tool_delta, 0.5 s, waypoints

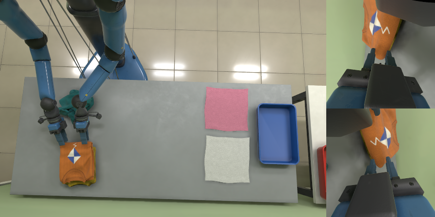R -533 1371 55, 18 54 -82, -4 -83 -55, 32. L -415 1372 62, 2 54 -84, -5 84 54, 32. Base. Camera 1452, 1 99 17, 100 -1 0

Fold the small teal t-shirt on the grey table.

R500506459520497502520 L500492460478502500521 B500500500
